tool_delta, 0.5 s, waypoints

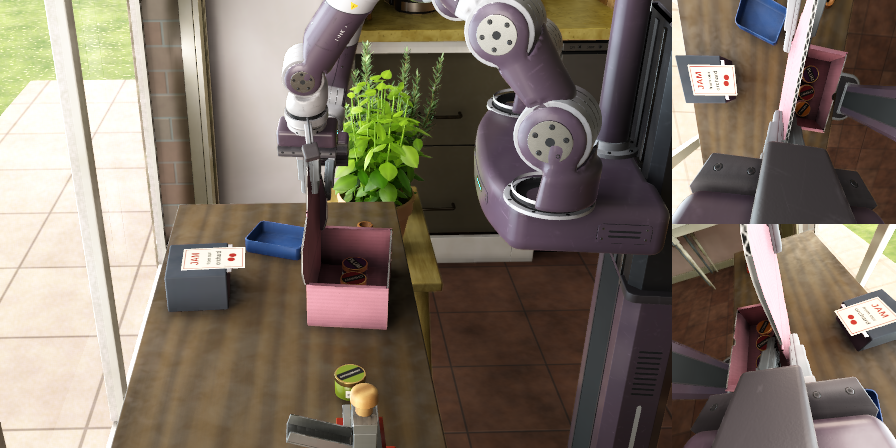R -29 696 1433, -6 53 -85, -100 1 8, 18. L -43 624 1316, 2 97 24, 100 0 -9, 6. Base. Camera 871, 0 47 88, 100 0 0

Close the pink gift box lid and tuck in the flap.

R500500499500500500482 L500500501500500500531 B500500500
